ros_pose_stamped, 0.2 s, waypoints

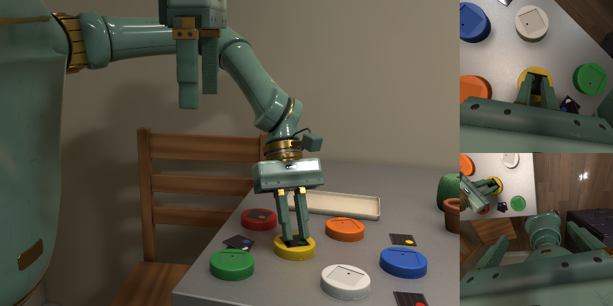R 411 -1 287, 0 0 -100, 0 -100 0, 110. L 534 153 34, 19 -46 -87, -93 -38 0, 18. Camera 528 -531 357, -14 95 -27, 99 15 0
right_pose: {position: {x: 0.4111, y: -0.0012, z: 0.2866}, orientation: {x: 1.000, y: 0.000, z: -0.001, w: 0.000}}
right_gripper: {position: 0.1100}
left_pose: {position: {x: 0.5343, y: 0.1531, z: 0.0341}, orientation: {x: 0.801, y: -0.539, z: 0.215, w: 0.145}}
left_gripper: {position: 0.0177}

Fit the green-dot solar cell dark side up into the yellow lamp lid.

right_pose: {position: {x: 0.4116, y: -0.0012, z: 0.2866}, orientation: {x: 1.000, y: 0.000, z: -0.001, w: 0.000}}
left_pose: {position: {x: 0.5337, y: 0.1519, z: 0.0400}, orientation: {x: 0.793, y: -0.552, z: 0.213, w: 0.149}}
